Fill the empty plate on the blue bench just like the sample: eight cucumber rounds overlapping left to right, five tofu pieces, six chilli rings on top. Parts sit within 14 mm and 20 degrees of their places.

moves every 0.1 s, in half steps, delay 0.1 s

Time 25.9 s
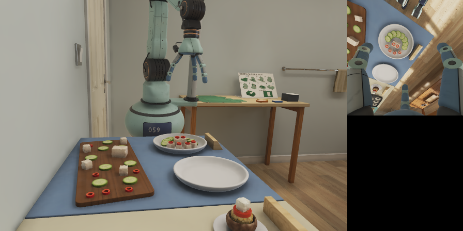C511 R514509485499600500599501516142t500418647i571541647m429541647e480409556

hold
B499502500
B496506500
B492513500
B488519500
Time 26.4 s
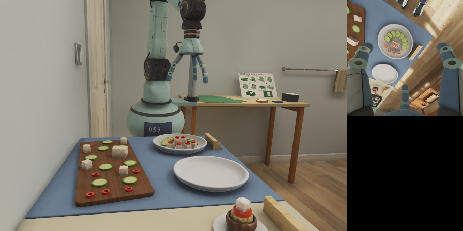C511 R515509485500600500599500516142t500418647i571541647m429541647e481409557

B484524500
B481529500
B479533500
B478535500
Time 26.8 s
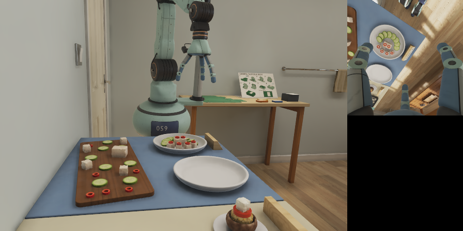C511 R525509494499600500599500516142t500418647i571541647m429541647e489409564

B477536500
B478535500
B479533500
B480530500
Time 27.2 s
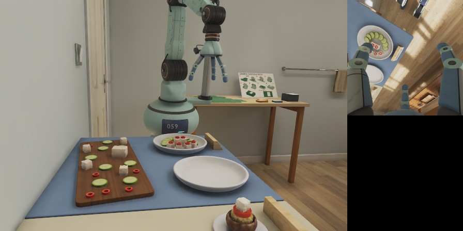C511 R539509507499600500599501516142t500418647i571541647m429541647e503409576

B483526500
B486522500
B490516500
B494510500
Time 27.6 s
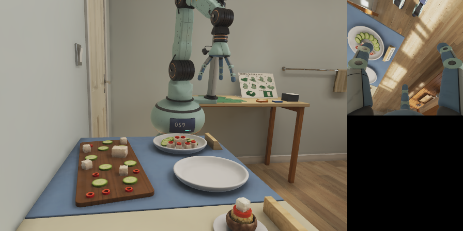C511 R548509515499600500599501516142t500418647i571541647m429541647e513409586

hold
B500501498
B500502495
B500505492
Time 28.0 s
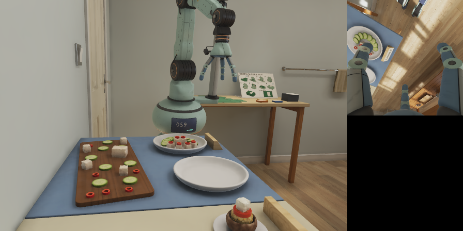C511 R549509516499600500599501516142t500418647i571541647m429541647e516409588

B501509489
B501511486
B502513483
B502515479
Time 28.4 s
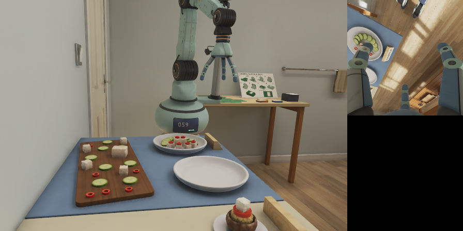C511 R551509515499600500599501512142t500418647i571541647m429541647e519409588

B502517476
B502518474
B503520471
B503522468
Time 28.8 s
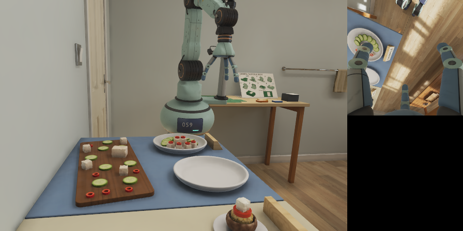C511 R552509513499600500600501505142t500418647i571541647m429541647e525409588

B503525466
B503527463
B504528461
B505529458
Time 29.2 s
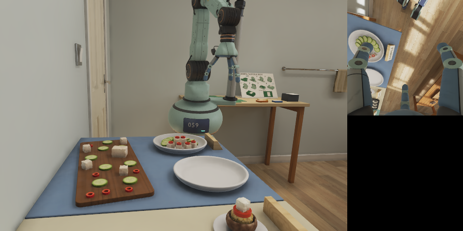C511 R554509509500600500600501492142t500418647i571541647m429541647e538409586

B505531456
B505533453
B505533453
B505535451
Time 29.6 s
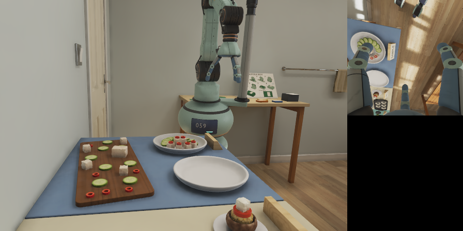C511 R556509505500600500598501481142t500418647i571541647m429541647e547409584

B505536449
B506536448
B506538446
B506539445
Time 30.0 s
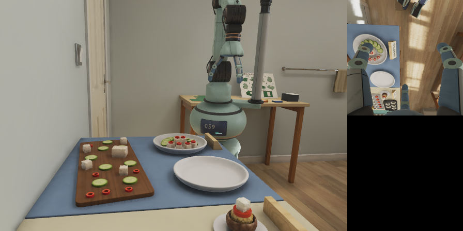C511 R557509499500600500594500466142t500418647i571541647m429541647e560409579

B506539444
B506539445
B506540443
B507541442
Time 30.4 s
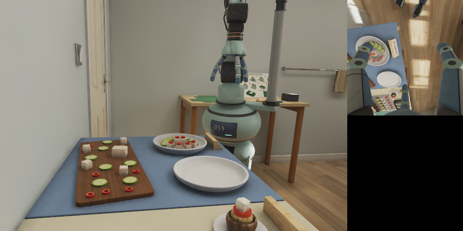C511 R557509492500600500586500449142t500418647i571541647m429541647e577409568

B507541442
B507541442
B506540443
B506540442
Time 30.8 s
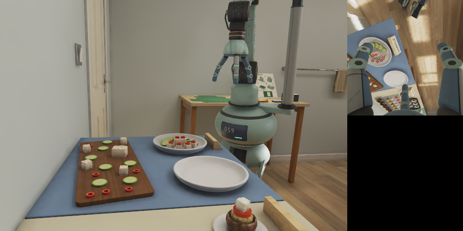C511 R557509486500600500577500436142t500418647i571541647m429541647e587409560

B506539444
B506539445
B506539445
B506538446
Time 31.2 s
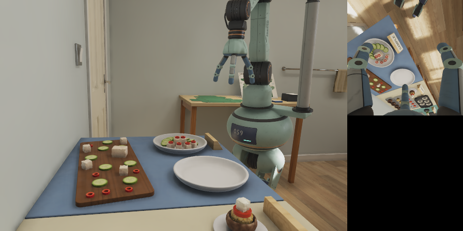C511 R555509480500600500565500424142t500418647i571541647m429541647e597409547

B506537447
B506536449
B505536450
B505535451
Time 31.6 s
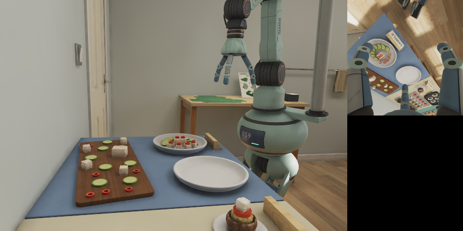C511 R553509474500600500552500415142t500418647i571541647m429541647e605409534

B505533453
B505531456
B504530458
B504529459
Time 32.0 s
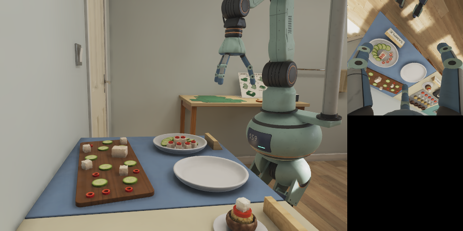C511 R549509469500600501538500408142t500418647i571541647m429541647e611409519

B504526462
B504525464
B503523467
B502521470
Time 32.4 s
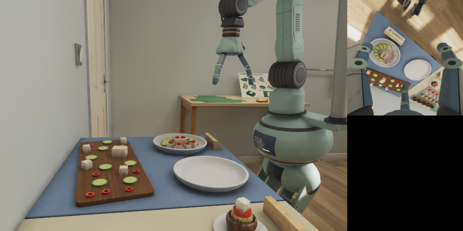C511 R546509466500600501528501404142t500418647i571541647m429541647e613409509

B502519473
B502518475
B502516478
B502513482
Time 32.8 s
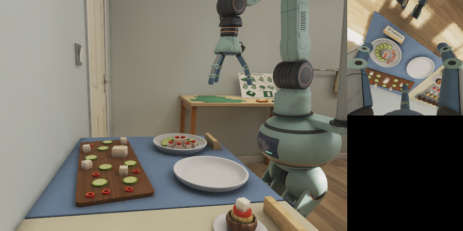C511 R545509464500600501522501402142t500418647i571541647m429541647e614409503

B502511485
B501509487
B501507490
B500504494
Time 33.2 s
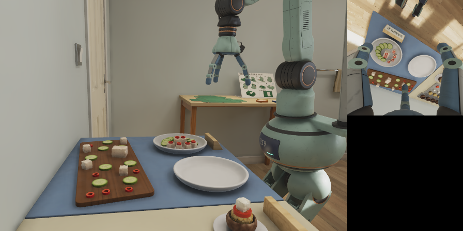C511 R543509463500600501517501402142t500418647i571541647m429541647e614409499

hold
hold
hold
hold
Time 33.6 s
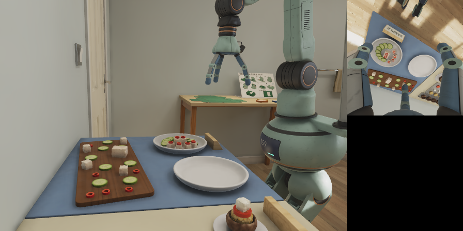C511 R543509463500600501517501401142t500418647i571541647m429541647e614409498

hold
B502502500
B508508500
B515515500
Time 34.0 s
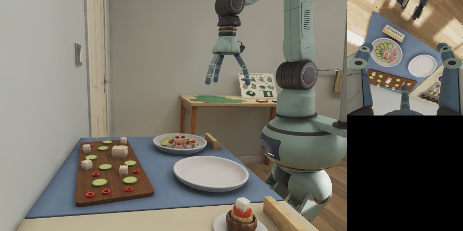C511 R543509463500600501517501401142t500418647i571541647m429541647e614409497

B522522499
B527527499
B531531499
B533533500
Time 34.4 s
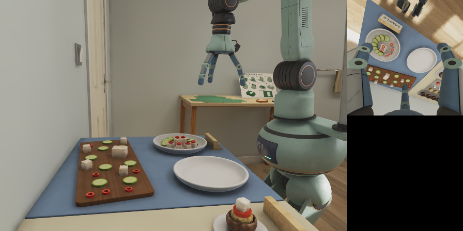C511 R535509451500600501516501401142t500418647i571541647m429541647e607409488

B534534500
B533532499
B531530499
B526526499
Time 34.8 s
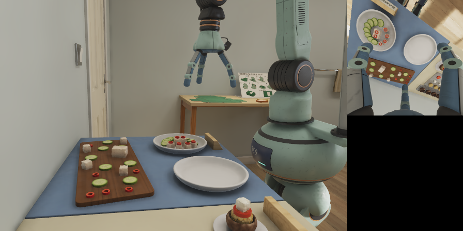C511 R522509435500600501516501401142t500418647i571541647m429541647e595409471

B520521500
B514514500
B507507500
hold
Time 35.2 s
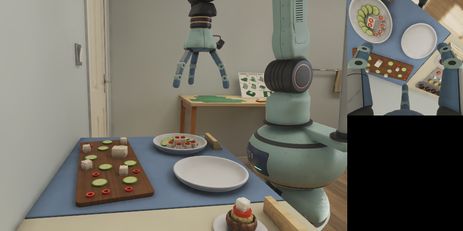C511 R516509425500600501516501401142t500418647i571541647m429541647e587409460

hold
hold
hold
hold
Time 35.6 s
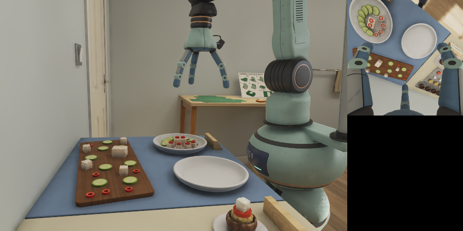C511 R516509426500600501516501401142t500418647i571541647m429541647e587409460

hold
hold
hold
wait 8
R490506500t500507500i494497500m506497500
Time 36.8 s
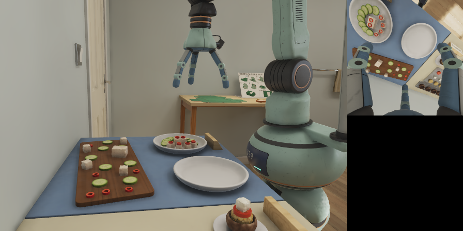C511 R516509426500600501516501401142t500418647i571541647m429541647e587409460

R478514500t500512500i490494500m510494500
R462526502500502500500t500511500i490494500m510494500
R445534503t500509499i491495499m509495499
R431544502t500506500i491495500m509495500
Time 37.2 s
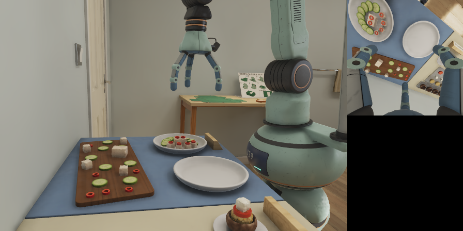C511 R511512426500600501516501401126t500429647i562536647m438536647e582410458

R421550502t500505500i490495500m510495500
R419552502500502502500t500506500i490494500m510494500
R417554503t500507500i490494500m510494500
R419552502t500508500i490494500m510494500
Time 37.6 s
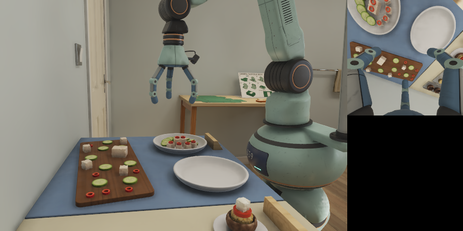C511 R495522427501600501515501401105t500436647i551530647m449530647e566415452

R417552505498502502500t500508500i490494500m510494500
R417554503t500508500i490494496m510494496
R417554503t500508500i490494492m510494492
R419552502500502502500t500508500i489494487m511494487
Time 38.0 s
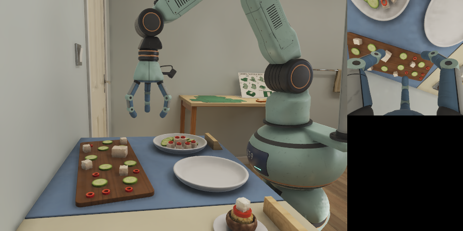C511 R478534427500600500514500401080t500446647i539523646m461523646e548425449

R417552505t500511496i496498494m504498494
R417552505t500512492i497498494m503498494
R417554503t500512490i498499497m502499497
R419552502t500510491i499500499m501500499
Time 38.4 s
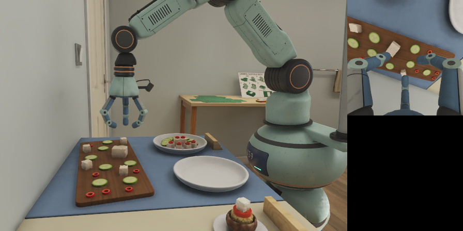C511 R460545428501600500513500401058t500459643i530517636m470517636e532438446

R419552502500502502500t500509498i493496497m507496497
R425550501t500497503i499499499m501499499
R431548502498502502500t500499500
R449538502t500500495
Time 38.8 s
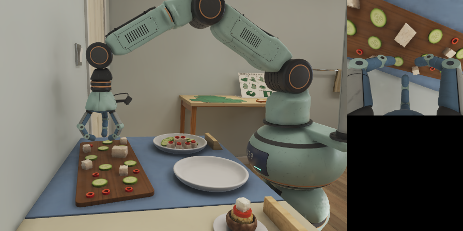C511 R443557429501600501512501401044t500469638i525515633m475515633e519456445

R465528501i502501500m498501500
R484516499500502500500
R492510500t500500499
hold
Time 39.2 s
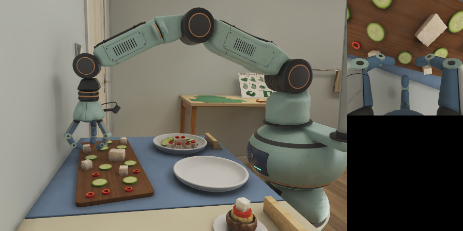C511 R435563429501600500511500401047t500468633i528516633m472516633e514468445

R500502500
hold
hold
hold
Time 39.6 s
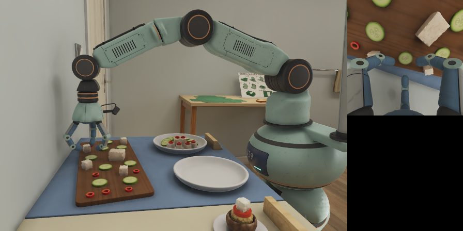C511 R434564429500600500511500401048t500468633i528516633m472516633e513468445

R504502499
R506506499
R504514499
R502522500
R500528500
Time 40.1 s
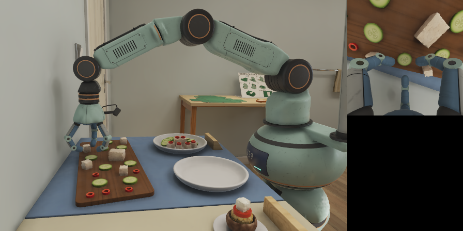C511 R435565429500600500511500401048t500468633i528516633m472516633e513468445

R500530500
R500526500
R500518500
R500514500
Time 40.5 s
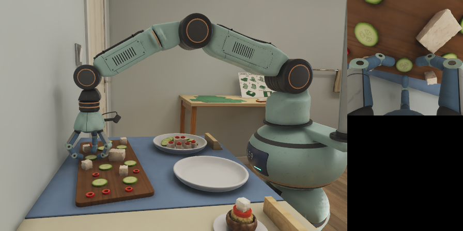C511 R435571429500600500511500401048t500468633i528516633m472516633e512471445

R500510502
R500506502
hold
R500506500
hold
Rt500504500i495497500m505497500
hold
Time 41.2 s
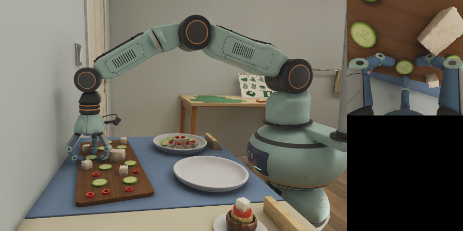C511 R435573429500600500511500401048t500468632i528516632m472516632e512472445

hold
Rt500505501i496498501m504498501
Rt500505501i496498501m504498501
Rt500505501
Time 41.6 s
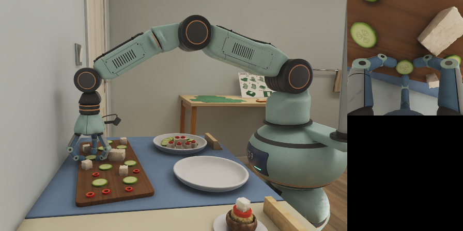C511 R435573429500600500511500401038t500473632i523513632m477513632e512472445

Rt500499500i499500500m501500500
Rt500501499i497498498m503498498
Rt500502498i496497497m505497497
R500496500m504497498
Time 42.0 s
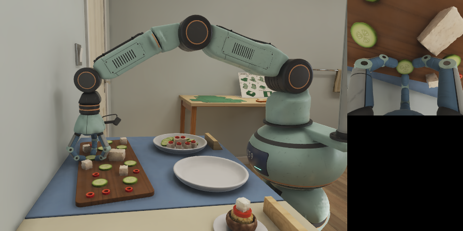C511 R435573429500600500511500401034t500475632i521512632m479512632e512472445

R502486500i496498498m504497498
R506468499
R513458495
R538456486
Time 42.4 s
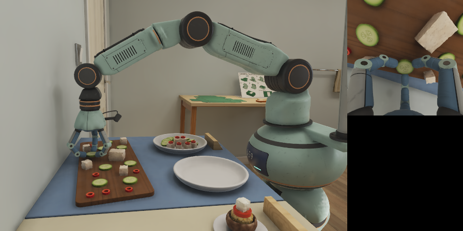C511 R436568429500600500511500401033t500475632i521512632m479512632e513470445

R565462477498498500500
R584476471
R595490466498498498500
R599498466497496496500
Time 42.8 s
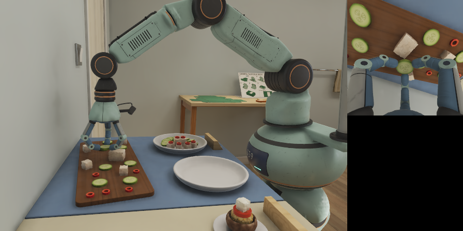C511 R451562424499600499512499401033t500475632i521512632m479512632e521454443

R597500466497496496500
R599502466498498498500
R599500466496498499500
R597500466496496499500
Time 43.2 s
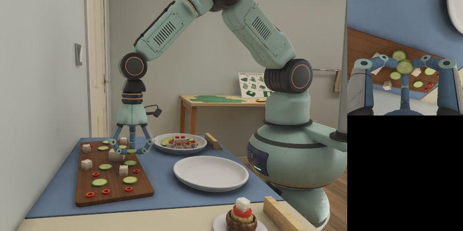C511 R472562416500600497514497401033t500475632i521512632m479512632e531441441

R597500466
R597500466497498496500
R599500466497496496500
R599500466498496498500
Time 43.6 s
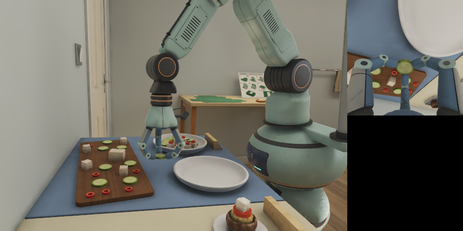C511 R496562407501600494517494402033t500475632i521512632m479512632e544431437

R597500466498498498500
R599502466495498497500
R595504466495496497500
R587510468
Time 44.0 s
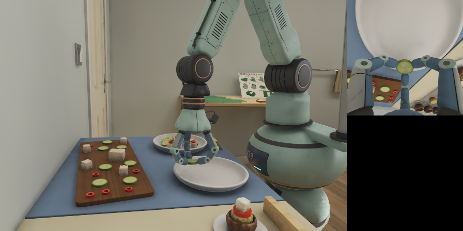C511 R515562400501600492518492402033t500475632i521512632m479512632e550427435

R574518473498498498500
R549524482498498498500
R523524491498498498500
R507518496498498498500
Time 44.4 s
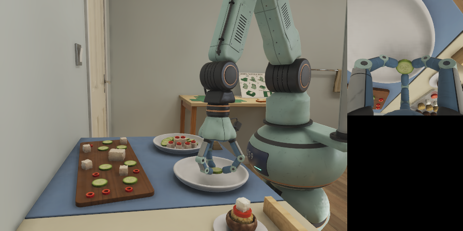C511 R528566395502600491520491402033t500475632i521512632m479512632e555426431

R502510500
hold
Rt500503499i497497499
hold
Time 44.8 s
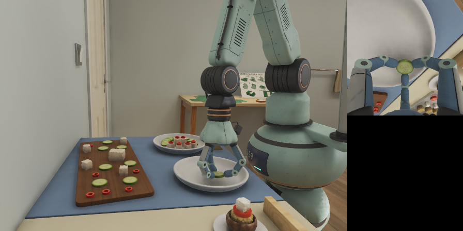C511 R529568395502599490520490403033t500475632i521512632m479512632e554427430

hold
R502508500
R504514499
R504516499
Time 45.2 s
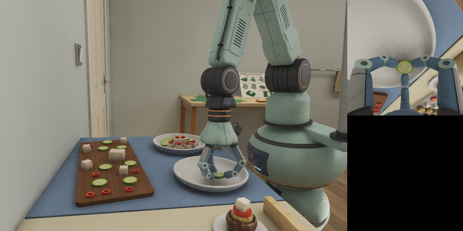C511 R529569395502599490521490403033t500475632i521511632m479512632e553428429

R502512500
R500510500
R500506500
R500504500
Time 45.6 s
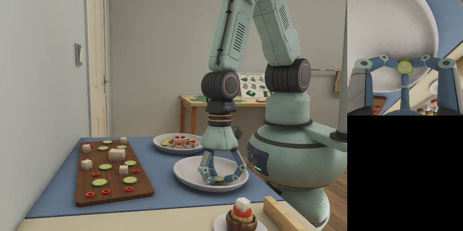C511 R529571395503599490521490403033t500475632i521511632m479512632e552429428

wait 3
Rt500502499i498499499m502499499
Rt500499500i499500500m501500500
Rt500498500i502501500m498501500
Rt500497500i503502500m497501500
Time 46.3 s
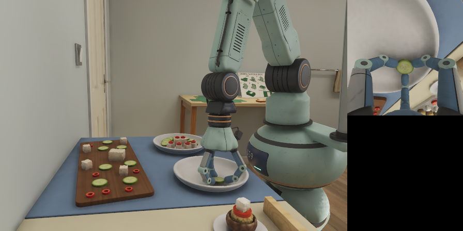C511 R530572395502599490521489403034t500474632i521511632m479512632e551429428

hold
Rm498501500
Ri501501500
hold
R500494500
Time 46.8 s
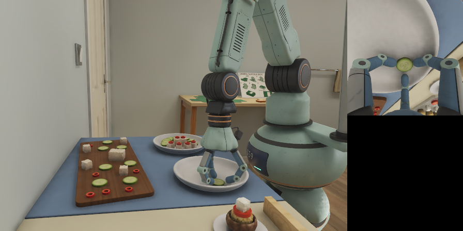C511 R530572395502599490521489403040t500472632i524513632m476513632e551429428

R500482500m500501500
R493468506
R479458518
R458460533500502500500
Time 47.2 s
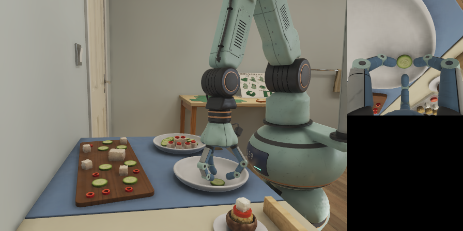C511 R529568395502599490521490403040t500471632i524514632m476514632e553427430

R437476550502508500500
R424488560502512500500
R419496565502516500500
R417500566504516499500
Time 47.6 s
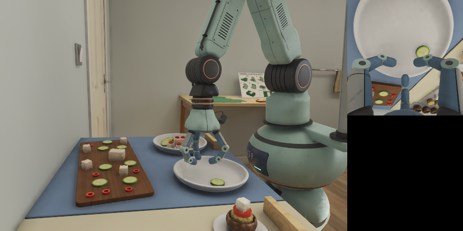C511 R515562407502599490514490402040t500471632i524514632m476514632e551425439

R417500564504516501500
R417500564504518501500
R419500565504518501500
R419500565504516501500
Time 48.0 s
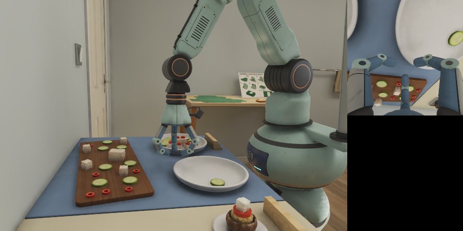C511 R499562419502600492503492400040t500471632i524514632m476514632e545428444

R419500563504516501500
R417500564504518501500
R417500566504518501500
R421500563502516502500
